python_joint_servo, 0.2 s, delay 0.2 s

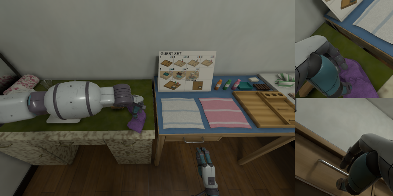R joints 9 47 -44 95 -117 -76 148, 469 -312 659, 97 1 -23, 23 -1 97, 26, tips 22 34 153, 30 81 155, 6 81 155. L joints 98 44 -92 117 42 -68 65, 647 60 817, -10 3 -99, -95 30 10, 34, tips 22 -31 153, 30 -85 155, 6 -86 154. Torso joints 441. Base. Head 0 46. Camera 216 0 1397, 70 0 -72, 0 -100 0
right.servo_j([0.156, 0.823, -0.760, 1.660, -2.039, -1.319, 2.575])
right.gripper.move(0.026)
right.move_thumb(0.022, 0.034, 0.153)
right.move_index(0.030, 0.081, 0.155)
right.move_middle(0.006, 0.081, 0.155)
left.servo_j([1.702, 0.771, -1.609, 2.049, 0.735, -1.179, 1.131])
left.gripper.move(0.034)
left.move_thumb(0.022, -0.031, 0.153)
left.move_index(0.030, -0.085, 0.155)
left.move_middle(0.006, -0.086, 0.154)
torso.move(0.441)
base.move(0.000, 0.000, 0.000)
head.move(-0.002, 0.800)

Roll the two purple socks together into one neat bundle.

right.servo_j([0.157, 0.822, -0.760, 1.658, -2.038, -1.318, 2.575])
right.move_thumb(0.022, 0.035, 0.153)
right.move_index(0.030, 0.080, 0.154)
left.servo_j([1.639, 0.837, -1.620, 2.166, 0.445, -1.129, 1.254])
left.move_thumb(0.021, -0.031, 0.153)
